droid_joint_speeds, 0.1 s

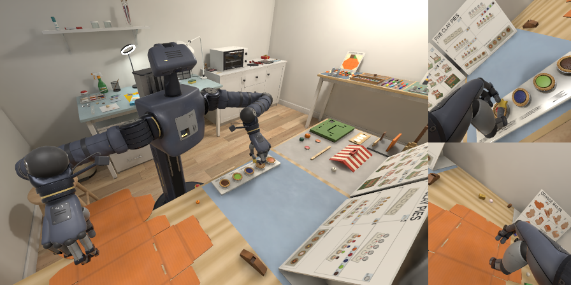R joints 105 118 -75 127 83 -85 29, 311 -519 171, 0 0 -100, 93 -37 0, 39, tips 15 20 125, 23 74 126, 6 74 126, -10 40 66, -21 39 60. L joints 77 53 -76 136 55 -81 63, 434 126 58, 0 1 -100, -94 33 1, 4, tips 18 -32 107, 19 -58 108, 7 -44 66, -10 -41 59, -21 -40 53. Torso joints 553. Base. Camera 695 -490 621, -53 63 -57, 78 63 -3

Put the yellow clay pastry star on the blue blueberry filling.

[0.00, 0.00, 0.01, 0.01, 0.00, -0.01, 0.01, 0.59, 0.000, 0.000, 0.000, 0.000, 0.000, 0.000, 0.000, 0.000, 0.000, 0.000, 0.000, 0.000, 0.000, 0.000, 0.000, -0.12, -0.32, -0.10, -0.04, -0.27, -0.08, 0.21, 1.00, 0.000, 0.000, 0.000, 0.000, 0.000, 0.000, 0.000, 0.000, 0.000, 0.000, 0.000, 0.000, 0.000, 0.000, 0.000, 0.000, 0.000, 0.000, 0.00]
